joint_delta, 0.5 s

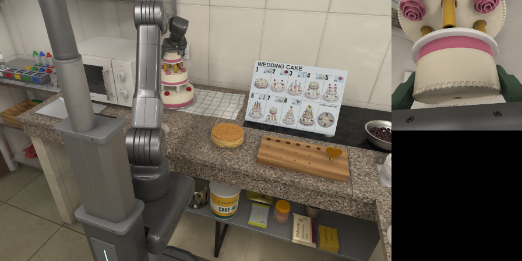R joints -18 44 52 21 49 -35, 767 231 263, 46 44 -77, -69 72 0, 98. Torso joints 484. Base. Camera -577 -417 743, 78 30 -54, 35 -94 -1

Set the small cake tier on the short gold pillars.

R501504509505488492494 B500500500
